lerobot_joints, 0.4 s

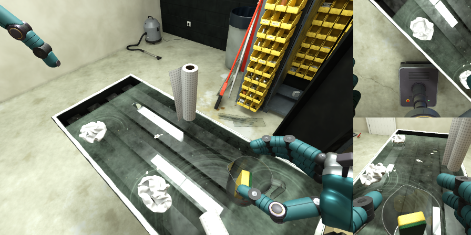R joints 50 44 -25 92 60 88 -72, 495 -569 1078, 55 74 -40, 81 -58 4, 113, tips 0 -72 232, 37 57 234, 0 70 235, -37 98 234. L joints -25 34 -14 80 -12 72 107, 730 90 1329, 0 0 -100, 0 -100 0, 202, tips 0 120 232, 37 -117 234, 0 -117 234, -37 -117 234. Torso joints 242. Camera 284 -354 1537, 69 -1 -73, -5 -100 -4
{"right_j1.pos": 49.8, "right_j2.pos": 43.6, "right_j3.pos": -25.3, "right_j4.pos": 92.3, "right_j5.pos": 60.0, "right_j6.pos": 88.0, "right_j7.pos": -72.0, "right_grip.pos": 56, "right_thumb_x.pos": 0.0, "right_thumb_y.pos": -71.7, "right_thumb_z.pos": 232.4, "right_index_x.pos": 36.8, "right_index_y.pos": 56.8, "right_index_z.pos": 234.5, "right_middle_x.pos": 0.0, "right_middle_y.pos": 69.8, "right_middle_z.pos": 234.6, "right_ring_x.pos": -36.8, "right_ring_y.pos": 98.2, "right_ring_z.pos": 234.5, "left_j1.pos": -25.3, "left_j2.pos": 34.0, "left_j3.pos": -14.4, "left_j4.pos": 79.7, "left_j5.pos": -12.1, "left_j6.pos": 72.1, "left_j7.pos": 107.2, "left_grip.pos": 100, "left_thumb_x.pos": 0.0, "left_thumb_y.pos": 119.6, "left_thumb_z.pos": 231.8, "left_index_x.pos": 36.8, "left_index_y.pos": -116.9, "left_index_z.pos": 234.5, "left_middle_x.pos": 0.0, "left_middle_y.pos": -116.9, "left_middle_z.pos": 234.5, "left_ring_x.pos": -36.8, "left_ring_y.pos": -116.9, "left_ring_z.pos": 234.5, "t1.pos": 241.8}

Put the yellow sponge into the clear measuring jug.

{"right_j1.pos": 50.1, "right_j2.pos": 37.9, "right_j3.pos": -26.2, "right_j4.pos": 92.1, "right_j5.pos": 57.2, "right_j6.pos": 91.6, "right_j7.pos": -68.1, "right_grip.pos": 57, "right_thumb_x.pos": 0.0, "right_thumb_y.pos": -72.2, "right_thumb_z.pos": 232.4, "right_index_x.pos": 36.9, "right_index_y.pos": 57.1, "right_index_z.pos": 234.5, "right_middle_x.pos": 0.0, "right_middle_y.pos": 70.3, "right_middle_z.pos": 234.6, "right_ring_x.pos": -36.9, "right_ring_y.pos": 98.5, "right_ring_z.pos": 234.4, "left_j1.pos": -25.3, "left_j2.pos": 34.0, "left_j3.pos": -14.4, "left_j4.pos": 79.7, "left_j5.pos": -12.2, "left_j6.pos": 72.0, "left_j7.pos": 107.3, "left_grip.pos": 100, "left_thumb_x.pos": 0.0, "left_thumb_y.pos": 119.6, "left_thumb_z.pos": 231.8, "left_index_x.pos": 36.8, "left_index_y.pos": -116.9, "left_index_z.pos": 234.5, "left_middle_x.pos": 0.0, "left_middle_y.pos": -116.9, "left_middle_z.pos": 234.5, "left_ring_x.pos": -36.8, "left_ring_y.pos": -116.9, "left_ring_z.pos": 234.5, "t1.pos": 241.9}
